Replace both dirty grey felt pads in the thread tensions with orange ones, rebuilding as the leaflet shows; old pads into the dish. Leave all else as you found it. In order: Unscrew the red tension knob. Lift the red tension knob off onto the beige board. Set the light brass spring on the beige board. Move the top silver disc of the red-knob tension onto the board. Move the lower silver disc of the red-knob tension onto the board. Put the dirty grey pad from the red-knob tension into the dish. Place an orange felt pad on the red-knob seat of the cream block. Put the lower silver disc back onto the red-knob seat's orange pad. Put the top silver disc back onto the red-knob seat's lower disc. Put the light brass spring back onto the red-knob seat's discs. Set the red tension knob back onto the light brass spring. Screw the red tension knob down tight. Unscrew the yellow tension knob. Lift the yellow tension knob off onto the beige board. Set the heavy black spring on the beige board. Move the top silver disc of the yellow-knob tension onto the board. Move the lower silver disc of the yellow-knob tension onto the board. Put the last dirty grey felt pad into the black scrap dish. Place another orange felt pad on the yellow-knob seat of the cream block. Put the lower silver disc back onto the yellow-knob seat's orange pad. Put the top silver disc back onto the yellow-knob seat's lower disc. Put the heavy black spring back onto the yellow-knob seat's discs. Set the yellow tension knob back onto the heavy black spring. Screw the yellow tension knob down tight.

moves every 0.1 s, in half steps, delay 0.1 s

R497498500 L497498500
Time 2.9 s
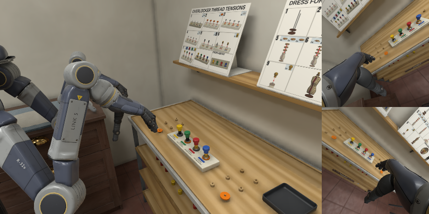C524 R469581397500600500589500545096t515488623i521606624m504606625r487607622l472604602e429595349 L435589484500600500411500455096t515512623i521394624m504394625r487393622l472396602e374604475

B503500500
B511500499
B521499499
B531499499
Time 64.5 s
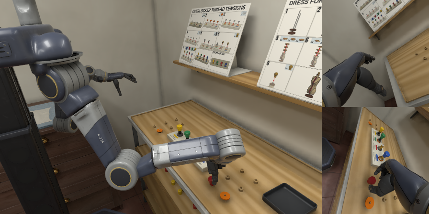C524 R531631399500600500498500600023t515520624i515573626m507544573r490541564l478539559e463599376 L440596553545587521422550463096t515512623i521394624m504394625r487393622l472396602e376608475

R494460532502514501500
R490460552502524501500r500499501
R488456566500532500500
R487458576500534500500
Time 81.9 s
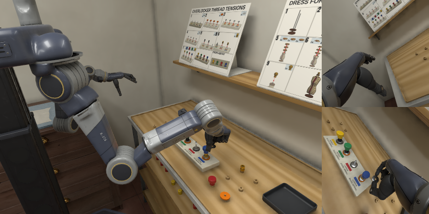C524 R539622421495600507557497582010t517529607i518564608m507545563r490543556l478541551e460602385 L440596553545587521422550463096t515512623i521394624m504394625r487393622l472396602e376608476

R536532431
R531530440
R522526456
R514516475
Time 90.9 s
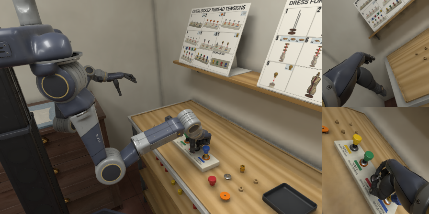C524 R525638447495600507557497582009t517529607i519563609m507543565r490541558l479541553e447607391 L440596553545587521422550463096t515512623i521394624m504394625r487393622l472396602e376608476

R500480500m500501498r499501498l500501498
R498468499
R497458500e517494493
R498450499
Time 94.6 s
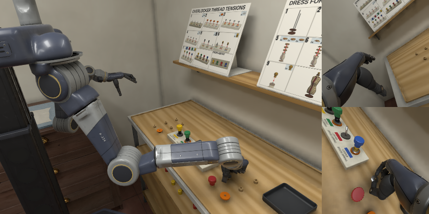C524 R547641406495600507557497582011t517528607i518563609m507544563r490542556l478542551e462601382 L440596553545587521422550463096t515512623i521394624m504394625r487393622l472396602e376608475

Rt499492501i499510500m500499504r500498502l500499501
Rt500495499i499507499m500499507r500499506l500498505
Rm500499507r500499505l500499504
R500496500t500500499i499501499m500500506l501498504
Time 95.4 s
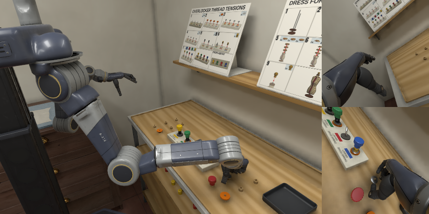C524 R547640406495600507556497583022t517521606i517573608m506543573r490541564l479539559e463600382 L440596553545587521422550463096t515512623i521394624m504394625r487393622l472396602e376608475

R498462499
R493460508r500499501
R485462527
R474464546
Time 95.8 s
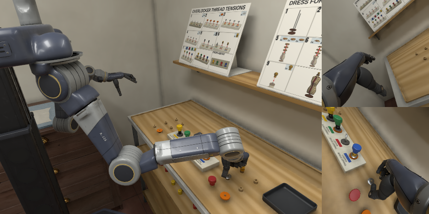C524 R547632408495600507556497583023t517521606i517573608m506544574r490540566l479539559e463600382 L440596553545587521422550463096t515512623i521394624m504394625r487393622l472396602e376608475

R465462559
R459460565
R458462570
R458470570
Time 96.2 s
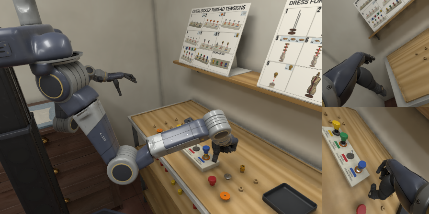C524 R539624421495600507556497583023t517521606i517573608m506544574r490540566l479539559e459603386 L440596553545587521422550463096t515512623i521394624m504394625r487393622l472396602e376608475

R459486573
R457500574
R456510573500502500500
R462514562
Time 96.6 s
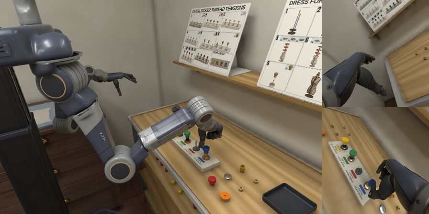C524 R530622437495600506556498583023t517521606i517573608m506544574r490540566l479539559e454605390 L440596553545587521422550463096t515512623i521394624m504394625r487393622l472396602e376608475

R472516547
R482516530
R491512513
R495506503
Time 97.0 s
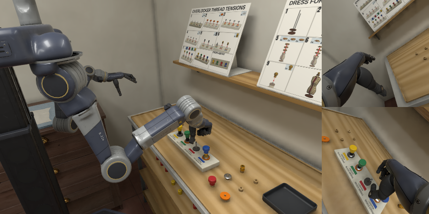C524 R525625447495600506557498582023t517521606i517573608m506544574r490540566l479539559e451606391 L440596553545587521422550463096t515512623i521394624m504394625r487393622l472396602e376608475

R497500500
hold
hold
hold
R498510499
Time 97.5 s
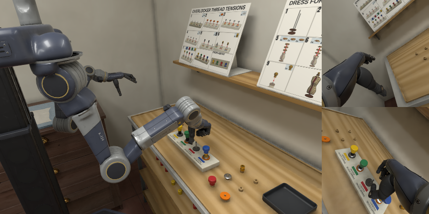C524 R524626447495600506557498582023t517521606i517573608m506544574r490540566l479539559e451606391 L440596553545587521422550463096t515512623i521394624m504394625r487393622l472396602e376608475

R498524499
R498538499
R498544499
R498542499
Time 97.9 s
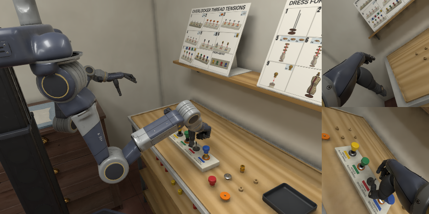C524 R525631447495600506557498582023t517521606i517573608m506544574r490540566l479539559e449607391 L440596553545587521422550463096t515512623i521394624m504394625r487393622l472396602e376608475

R498532499
R497520500
R497510500
hold
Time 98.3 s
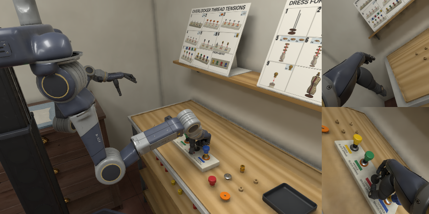C524 R524639447495600506557498582023t517521606i517573608m506544574r490540566l479539559e446607391 L440596553545587521422550463096t515512623i521394624m504394625r487393622l472396602e376608475

hold
Rm501500501
hold
Rt500504500i500496500
Rt501505500i501495500
Ri501495500
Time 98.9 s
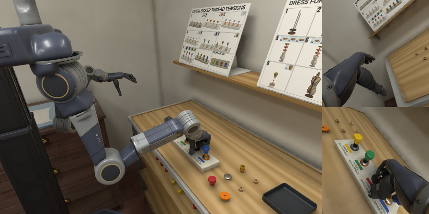C524 R524639447495600506557498582018t517524606i517570608m507544575r490540566l479539559e446607391 L440596553545587521422550463096t515512623i521394624m504394625r487393622l472396602e376608475

R498500499500498500500t500503500i500495500
Ri500495500
Rt500502500i501495500
Rt500503498i501495498m499500499r500500499
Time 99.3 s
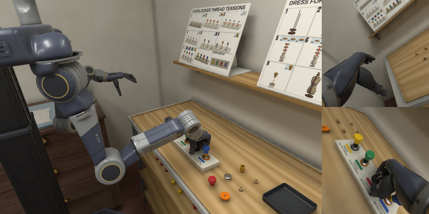C524 R524639447495600506556497583015t517526607i517566608m507544575r490540566l479539559e446607391 L440596553545587521422550463096t515512623i521394624m504394625r487393622l472396602e376608475

R498500499t501509496i502490495m500500497r500500497l500501498
R498500499500498500500t501514494i502486492l501500497
Rt501512495i502487494m500500497r500500497l501500497
Rt501509496i502490495m500500497r500500497l501500497
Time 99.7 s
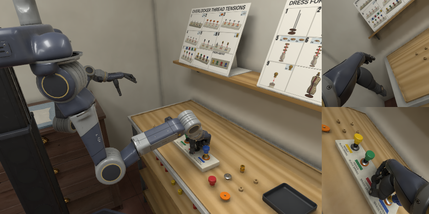C524 R525639447495600506555498583014t517526607i517566608m507544572r490540563l479539557e447607391 L440596553545587521422550463096t515512623i521394624m504394625r487393622l472396602e376608475

Rm500500497r500500497
Rt500509496m500500497r500500497l500500498
Rm500500497r500500497l500500498
hold
Rm500500497r500501498l500501498
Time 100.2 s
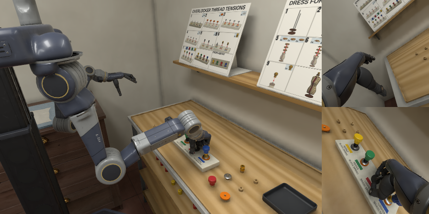C524 R525639447495600506555498583014t518526607i518566608m506544568r490540559l479539553e447607391 L440596553545587521422550463096t515512623i521394624m504394625r487393622l472396602e376608475

Rt500505497i501494497m500500497r500501498
Rt500507497i501492496
R498492499t500506497m500500497r499501499l500501499
R497484500t500504497i501493497m500501498
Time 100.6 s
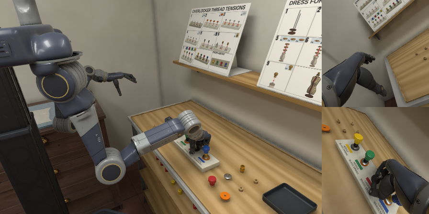C524 R524638447495600506555498583014t518526607i517566608m506544564r490541557l479540552e447607391 L440596553545587521422550463096t515512623i521394624m504394625r487393622l472396602e376608475

R500472500t500505497r499501499l500501499
R500460500t500507497i502491496r500502499e517496493
R498450499t499506497i501492496
R501444496t499504498i501493497l500501500
